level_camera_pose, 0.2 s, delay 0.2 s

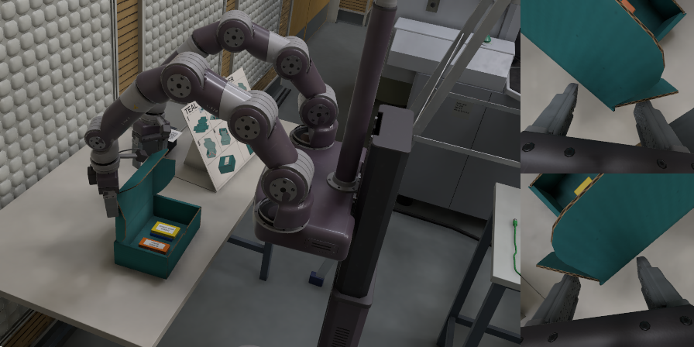R -220 920 1392, -5 99 -15, -73 -13 -67, 72. L -282 921 1187, 5 99 15, 24 13 -96, 72. Base. Camera 1125, 6 55 83, 99 -11 0
R445730598495599485427487433072 L429730547505599515524513404072 B500500500

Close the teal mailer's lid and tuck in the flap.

R446731592495599485427486433072 L434730552505599515524514404072
